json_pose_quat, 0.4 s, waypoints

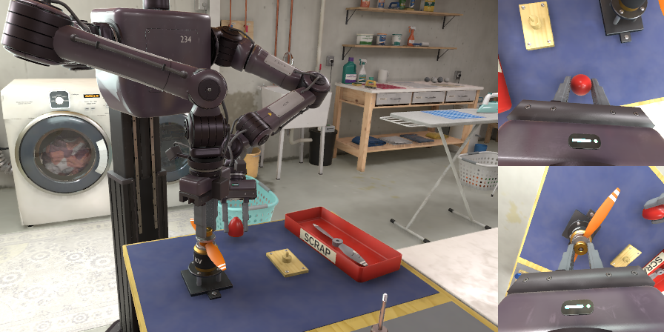R 476 -155 988, 0 0 -100, -29 96 0, 25. L 381 11 898, 42 -29 -86, -57 -82 0, 38. Camera 1066 -602 1366, -69 66 -31, 68 73 3
{"right": {"position": [0.476, -0.155, 0.988], "rotation": [0.001, -0.148, 0.989, 0.000], "gripper": 0.025}, "left": {"position": [0.381, 0.011, 0.898], "rotation": [0.080, 0.919, -0.290, 0.254], "gripper": 0.038}}

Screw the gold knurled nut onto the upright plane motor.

{"right": {"position": [0.475, -0.155, 0.984], "rotation": [-0.003, 0.296, 0.955, 0.001], "gripper": 0.000}, "left": {"position": [0.412, 0.026, 0.957], "rotation": [0.082, 0.915, -0.302, 0.254], "gripper": 0.029}}
